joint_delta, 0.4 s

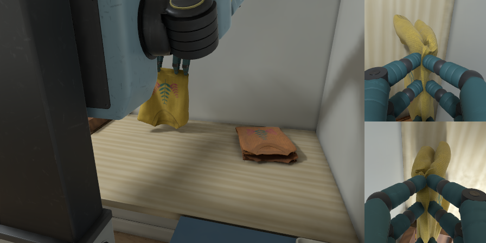R joints 119 20 -125 85 -65 59 49, 563 -69 262, 21 12 -97, -97 -7 -22, 0, tips 18 -6 131, 19 9 132, -19 8 133, -19 -8 131. L joints 115 9 -117 77 -74 76 67, 553 38 273, 21 12 -97, 97 8 22, 0, tips 17 4 130, 19 -10 133, -19 -9 132, -19 7 131. Torso joints 756. Base. Camera -415 -365 465, 89 27 -38, 28 -96 -2

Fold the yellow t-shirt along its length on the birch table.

R504444478465480514570500t500531478i500456462m500456462r500540467 L476537502506473433438500t501472480i500545463m500542465r500460466 B500500500
